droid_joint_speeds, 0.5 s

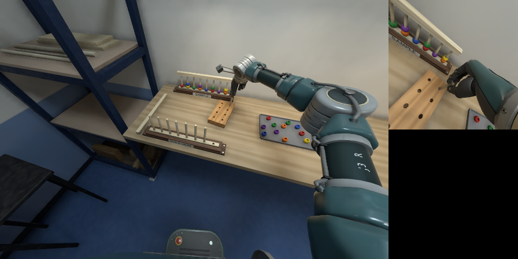R joints 93 28 -100 57 68 -59 51, 770 -185 995, 1 -1 -100, 97 -23 1, 2, tips 15 37 125, 24 54 126, 6 55 126, -10 40 66, -22 39 60. Torso joints 701. Base. Camera 133 1 1419, 65 4 -76, 5 -100 0

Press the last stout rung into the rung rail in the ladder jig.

[0.04, 0.01, 0.02, 0.02, 0.01, -0.04, -0.02, 1.00, 0.000, 0.008, -0.005, -0.002, 0.001, -0.002, 0.000, 0.002, -0.003, 0.000, 0.000, -0.009, 0.002, 0.000, -0.006, 0.000, 0.000, 0.000, 0.000]
